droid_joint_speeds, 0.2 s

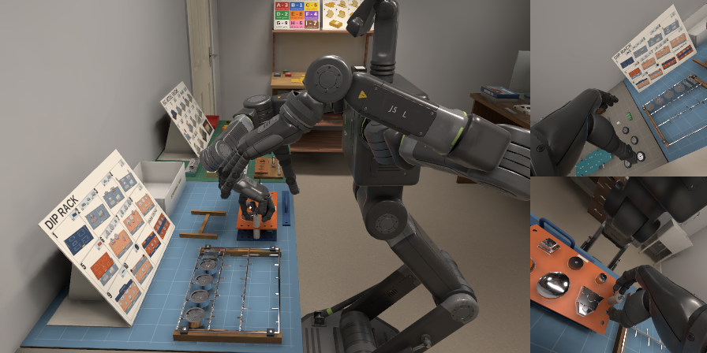R joints 82 -2 -95 71 118 -93 -108, 339 76 81, 0 0 -100, -100 0 0, 32, tips 15 23 124, 24 70 125, 6 71 125, -10 41 62, -22 40 57. L joints 64 113 -34 116 106 -75 12, 305 473 370, 0 0 -100, -100 0 0, 96, tips 15 12 123, 21 -106 124, 4 -106 125, -13 -107 122, -28 -104 102. Torso joints 301. Base. Camera 274 1121 687, 3 -91 -42, -100 -4 0

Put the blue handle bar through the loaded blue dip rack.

[0.00, 0.00, 0.00, 0.00, 0.00, 0.00, 0.00, 0.66, 0.000, 0.000, 0.000, 0.000, 0.000, 0.000, 0.000, 0.000, 0.000, 0.000, 0.000, 0.006, -0.002, 0.000, 0.008, 0.00, 0.00, 0.00, 0.00, 0.00, 0.00, 0.00, 0.00, 0.000, 0.000, 0.000, 0.000, 0.000, 0.000, 0.000, 0.000, 0.000, 0.000, 0.000, 0.000, 0.000, 0.000, 0.000, 0.000, 0.000, 0.000, 0.00]
